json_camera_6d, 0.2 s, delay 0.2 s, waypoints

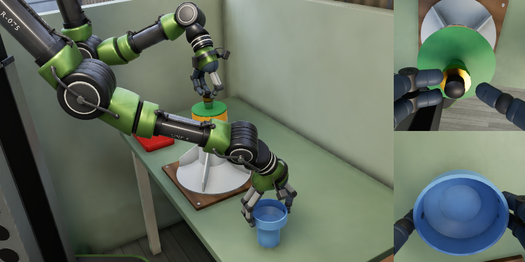R 182 207 981, 7 87 48, -95 21 -23, 83, tips 0 -49 145, 12 50 147, -12 51 147. L 35 -104 1175, 8 88 48, 50 38 -78, 32, tips 0 25 130, 12 -24 131, -12 -24 131. Base. Camera 759, -8 -88 -47
{"right": {"position": [0.182, 0.207, 0.981], "rotation": [0.298, 0.441, -0.847, -0.952, 0.206, -0.228], "gripper": 0.083, "thumb": [0.000, -0.049, 0.145], "index": [0.012, 0.050, 0.147], "middle": [-0.012, 0.051, 0.147]}, "left": {"position": [0.035, -0.104, 1.175], "rotation": [0.864, -0.297, 0.406, 0.498, 0.380, -0.780], "gripper": 0.032, "thumb": [0.000, 0.025, 0.130], "index": [0.012, -0.024, 0.131], "middle": [-0.012, -0.024, 0.131]}, "base": [0.000, 0.000, 0.000]}

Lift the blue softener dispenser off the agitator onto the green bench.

{"right": {"position": [0.183, 0.216, 0.985], "rotation": [0.298, 0.437, -0.849, -0.952, 0.207, -0.227], "gripper": 0.068, "thumb": [0.000, -0.013, 0.138], "index": [0.012, 0.019, 0.143], "middle": [-0.012, 0.019, 0.143]}, "left": {"position": [0.035, -0.104, 1.175], "rotation": [0.864, -0.297, 0.407, 0.498, 0.379, -0.780], "gripper": 0.032, "thumb": [0.000, 0.025, 0.130], "index": [0.012, -0.024, 0.131], "middle": [-0.012, -0.024, 0.131]}, "base": [0.000, 0.000, 0.000]}
